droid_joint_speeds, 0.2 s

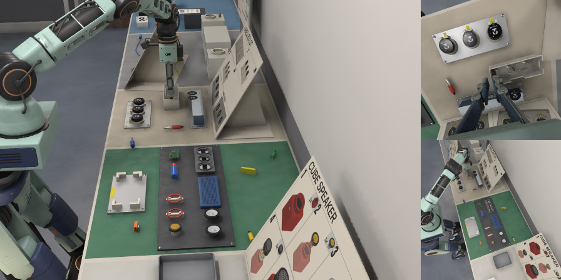R joints -30 62 41 67 -40 64 72, 432 486 74, 0 0 -100, 1 100 0, 13. Torso joints 369. Base. Camera 466 -1456 894, 5 88 -47, 100 -6 -2

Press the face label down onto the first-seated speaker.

[-0.02, 0.09, -0.04, -0.03, -0.02, -0.06, -0.04, 0.81, 0.000, 0.000, 0.000, 0.00]
